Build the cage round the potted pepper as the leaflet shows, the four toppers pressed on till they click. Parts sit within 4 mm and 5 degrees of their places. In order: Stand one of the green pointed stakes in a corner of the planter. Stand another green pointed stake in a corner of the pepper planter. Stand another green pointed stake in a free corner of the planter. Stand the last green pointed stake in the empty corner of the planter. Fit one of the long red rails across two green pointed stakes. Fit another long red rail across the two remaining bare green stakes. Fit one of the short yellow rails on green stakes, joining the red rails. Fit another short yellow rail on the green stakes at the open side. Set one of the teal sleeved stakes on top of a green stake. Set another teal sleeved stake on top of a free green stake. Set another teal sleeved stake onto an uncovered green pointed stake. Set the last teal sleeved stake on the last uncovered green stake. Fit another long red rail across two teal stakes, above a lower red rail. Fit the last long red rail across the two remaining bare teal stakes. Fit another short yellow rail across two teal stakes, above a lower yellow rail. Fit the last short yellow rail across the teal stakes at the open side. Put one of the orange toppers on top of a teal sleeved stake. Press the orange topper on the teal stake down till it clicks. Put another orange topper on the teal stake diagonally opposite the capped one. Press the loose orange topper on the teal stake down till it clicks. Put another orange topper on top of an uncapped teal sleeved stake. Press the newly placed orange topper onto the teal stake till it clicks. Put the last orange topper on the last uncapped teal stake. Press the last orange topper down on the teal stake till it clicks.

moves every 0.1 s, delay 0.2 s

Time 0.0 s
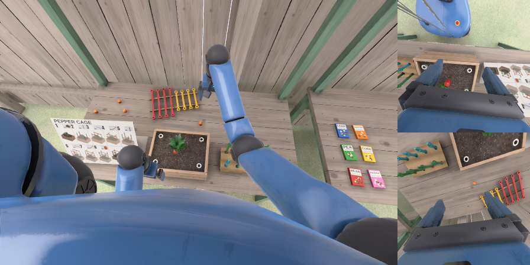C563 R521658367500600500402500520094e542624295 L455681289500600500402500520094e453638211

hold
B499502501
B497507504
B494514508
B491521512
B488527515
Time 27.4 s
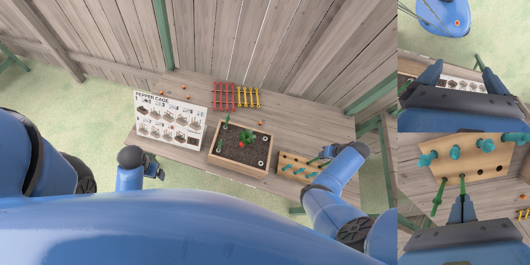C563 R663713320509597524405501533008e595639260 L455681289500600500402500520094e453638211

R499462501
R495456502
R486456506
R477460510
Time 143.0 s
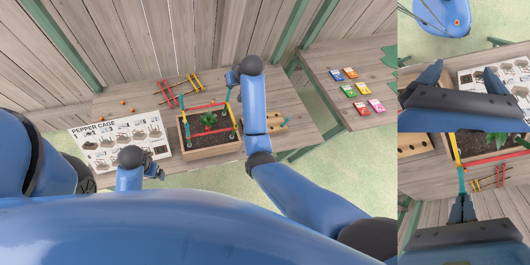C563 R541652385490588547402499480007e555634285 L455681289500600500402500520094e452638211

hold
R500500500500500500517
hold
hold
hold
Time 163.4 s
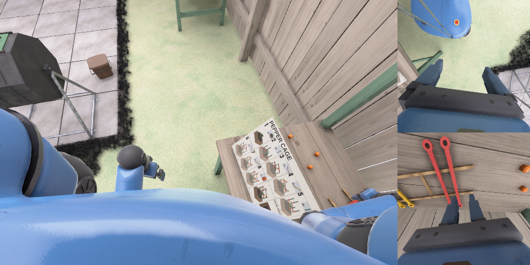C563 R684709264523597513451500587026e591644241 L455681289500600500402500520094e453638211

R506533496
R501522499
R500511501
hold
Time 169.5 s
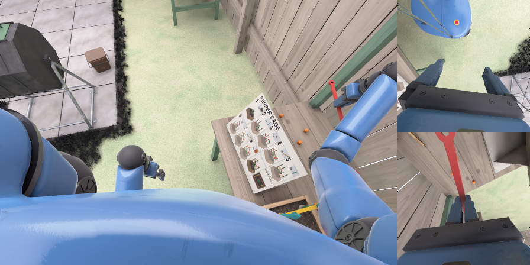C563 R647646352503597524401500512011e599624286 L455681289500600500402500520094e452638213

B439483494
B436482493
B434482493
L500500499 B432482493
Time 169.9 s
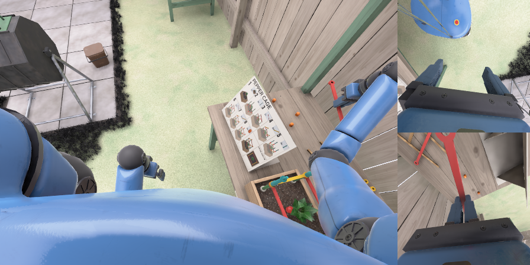C563 R648646352503597524401500512011e599624287 L455681289500600500402500520094e452638214

B432482493
B431481493
B432481493
B433482493
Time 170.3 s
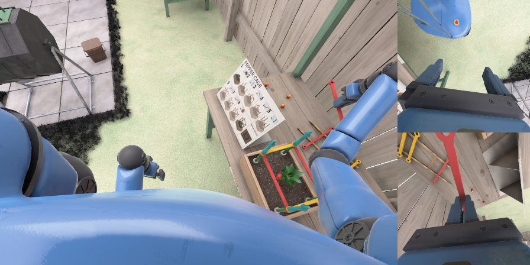C563 R647646352503597524401500512011e599624287 L455681289500600500402500520094e452638215

B434482493
B435482493
B438483494
B441484494
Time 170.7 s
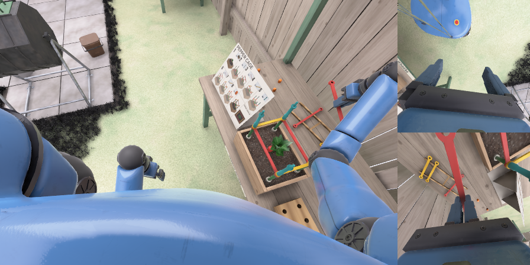C563 R647646352503597524401500512011e599624287 L455681289500600500402500520094e452638214

B444484494
B446485494
B450486495
B455488495
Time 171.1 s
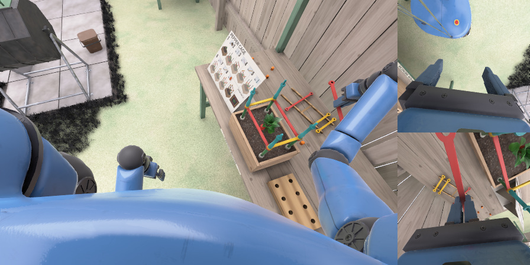C563 R648646352503597524401500512011e600624286 L455681289500600500402500520094e452638214

B460489496
B464490497
B469491497
B475493497
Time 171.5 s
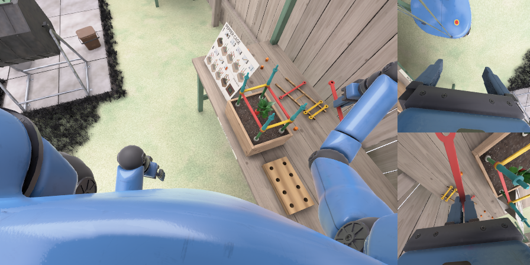C563 R647646353503597524401500512011e600624286 L455681290500600500402500520094e452638214

B481495498
B486496499
B491498499
hold
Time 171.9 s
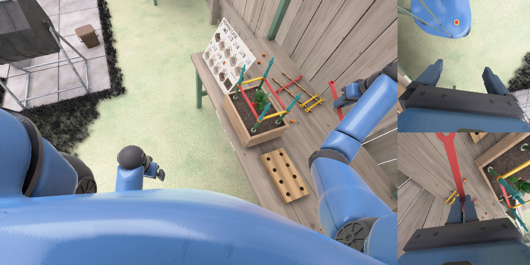C563 R647646353503597524401500512011e600624284 L455681290500600500402500520094e452638212

hold
hold
hold
hold
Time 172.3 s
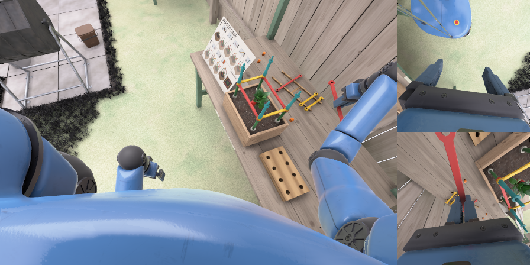C563 R648646352503597524401500512011e600624283 L455681289500600500402500520094e453638211

hold
R492495509500497500500
R482491520500494500500
R473487529500492500500
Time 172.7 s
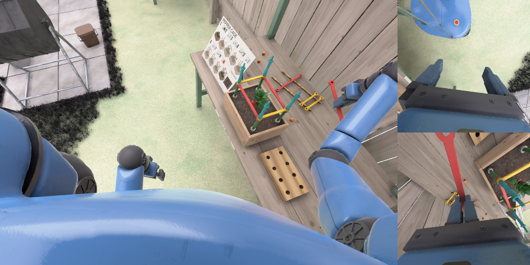C563 R647646353503597524401500512011e600624283 L455681289500600500402500520094e452638211

R468485533500491500500
R465483534500490500500
R464483534500489500500
R464483534501489500500
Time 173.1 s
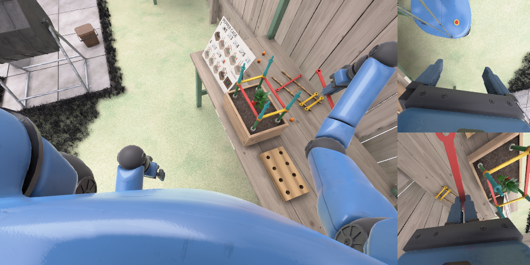C563 R635640366500597524400500499011e597620290 L455681289500600500402500520094e452638211

R464483533501490500500
R463483532500490500500
R464485532500489500500
R468492529500490500500
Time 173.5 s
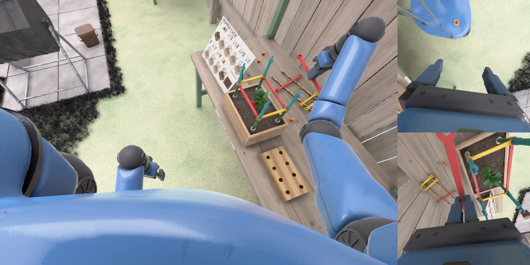C563 R619633381496597524401500483011e592612301 L455681289500600500402500520094e452638211

R473502524501492500500
R481516517501495500500
R489526510500497500500
R495525505
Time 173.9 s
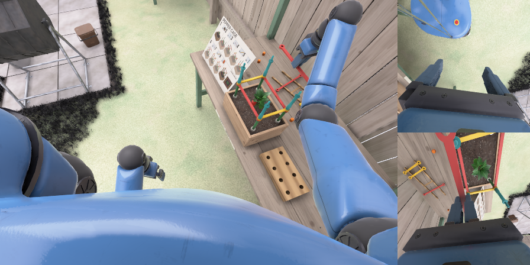C563 R606632393493597523405500469011e586604308 L455681289500600500402500520094e453638211

R499519502
R500511500
hold
R500499499
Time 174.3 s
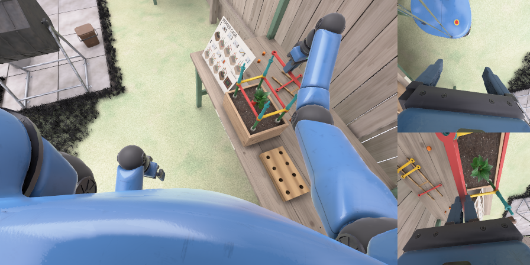C563 R604642395492597523405500468011e584605309 L455681289500600500402500520094e452638211

hold
hold
R500501500501499501500
R501504500
R501509499
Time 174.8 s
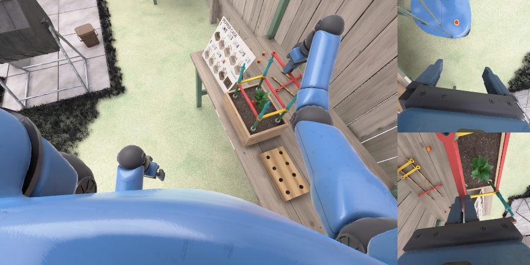C563 R604642395493597523405500468011e584606308 L455681289500600500402500520094e453638211

R500512499
R499513500
R499513500
R500511500
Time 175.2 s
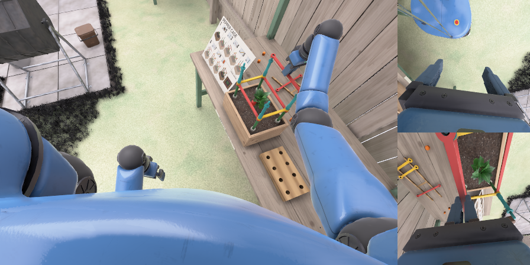C563 R604646395492597524406500467011e584607307 L455681289500600500402500520094e452638211

R500507500
R500503500
hold
hold
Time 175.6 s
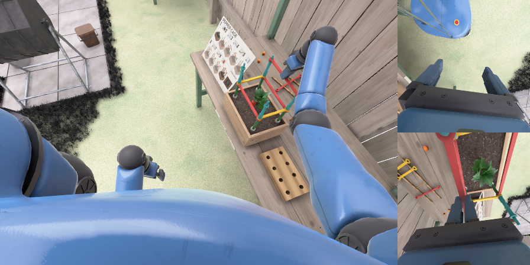C563 R604651395492597524406500467011e584608307 L455681289500600500402500520094e452638211

hold
hold
R500500501
hold
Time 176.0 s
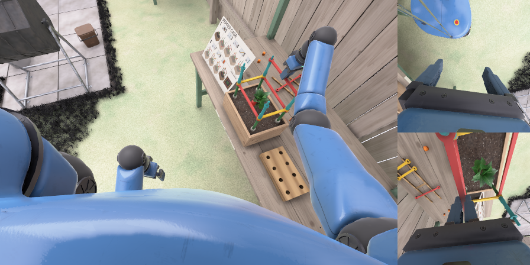C563 R604651395492597523406500467011e584608307 L455681289500600500402500520094e453638211

hold
hold
hold
hold
